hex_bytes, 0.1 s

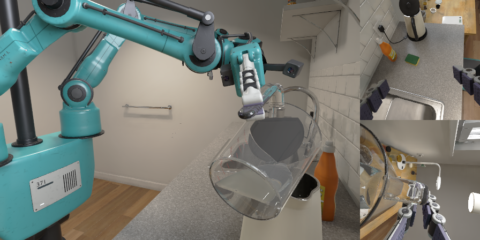R 94 31 285, -22 35 -91, -27 -92 -28, 9. L 192 -8 905, 0 73 -68, -100 0 0, 116. Camera 398, 0 18 98, 100 2 0

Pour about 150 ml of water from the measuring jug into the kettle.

7D27C88708A47FA844FFF800800800800800800000
